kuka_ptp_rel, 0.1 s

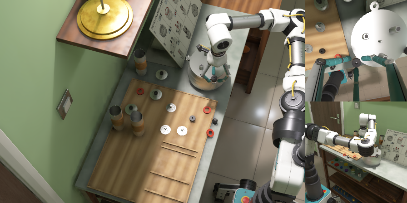R joints 72 87 -52 118 -85 103 -13, 377 -380 137, 0 0 -100, -71 -71 0, 35, tips 0 -23 199, 21 12 199, -20 12 200. Torso joints 281. Base. Camera 287 607 1747, 17 -44 -88, -96 -29 -4

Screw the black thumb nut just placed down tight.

PTP_REL {A1 -0.38, A2 0.00, A3 0.41, A4 0.03, A5 0.03, A6 0.07, A7 -11.65}
